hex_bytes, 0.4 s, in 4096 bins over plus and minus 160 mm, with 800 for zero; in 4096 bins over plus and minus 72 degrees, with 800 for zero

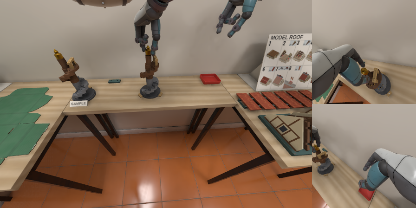R 303 126 553, -27 96 -12, -40 0 92, 22, tips 21 28 153, 23 88 155, 9 54 93. L -35 186 503, 0 100 2, 73 2 -68, 20, tips 22 -30 153, 23 -87 155, 9 -54 93. Base. Camera 432, 0 73 68, 100 0 0

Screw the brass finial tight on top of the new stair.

800800800800800800D008008008008008008008008008007FA8087FC7FC7EF6F0D51800800800800800800800800800800800800
